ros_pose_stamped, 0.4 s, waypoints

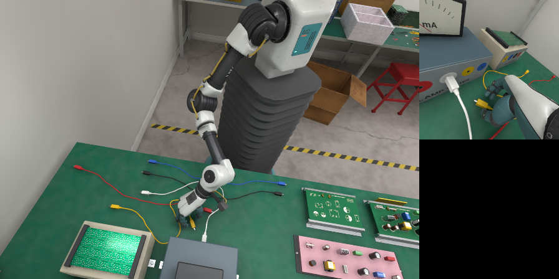R 341 -539 26, 21 -1 -98, -5 -100 0, 28, tips 15 25 124, 23 69 125, 6 68 125, -10 41 66, -21 39 60. Base. Camera 588 -650 870, -53 32 -78, 42 90 8
pose: {position: {x: 0.3411, y: -0.5387, z: 0.0259}, orientation: {x: 0.994, y: -0.027, z: 0.108, w: 0.002}}
gripper: {position: 0.0281}
thumb: {thumb_x: 0.0149, thumb_y: 0.0252, thumb_z: 0.1241}
index: {index_x: 0.0234, index_y: 0.0685, index_z: 0.1255}
middle: {middle_x: 0.0064, middle_y: 0.0682, middle_z: 0.1253}
ring: {ring_x: -0.0100, ring_y: 0.0406, ring_z: 0.0662}
little: {little_x: -0.0215, little_y: 0.0392, little_z: 0.0596}
base: {forward: 0.0000, left: 0.0000, turn_left: 0.000}

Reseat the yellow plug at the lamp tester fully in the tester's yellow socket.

pose: {position: {x: 0.3415, y: -0.5380, z: 0.0144}, orientation: {x: 0.994, y: -0.027, z: 0.108, w: 0.003}}
thumb: {thumb_x: 0.0152, thumb_y: 0.0251, thumb_z: 0.1245}
index: {index_x: 0.0235, index_y: 0.0681, index_z: 0.1259}
middle: {middle_x: 0.0064, middle_y: 0.0684, middle_z: 0.1253}
ring: {ring_x: -0.0101, ring_y: 0.0407, ring_z: 0.0659}
little: {little_x: -0.0216, little_y: 0.0393, little_z: 0.0592}
base: {forward: -0.0001, left: -0.0001, turn_left: 0.000}
